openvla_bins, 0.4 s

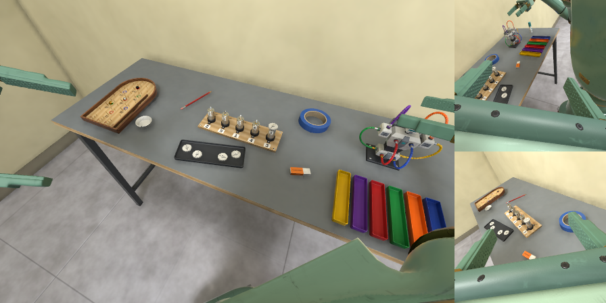R 367 -77 375, -58 -41 70, 81 -39 44, 110. L -219 -24 243, 95 13 29, -6 97 -25, 110. Camera 527, 0 -62 -78

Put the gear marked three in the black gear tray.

76 114 167 105 149 121 255 128 128 128 128 128 128 255
